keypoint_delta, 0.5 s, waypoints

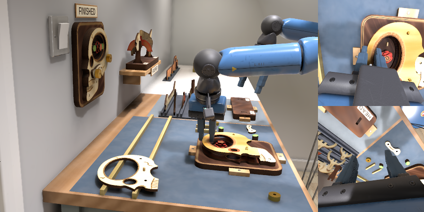R 334 235 1201, -26 97 -2, 68 17 -71, 62. L 145 323 913, 8 95 30, 96 0 -27, 19. Camera 371, 1 25 97, 100 -3 0

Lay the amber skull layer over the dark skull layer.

R500500500 L501513500513501496485501504
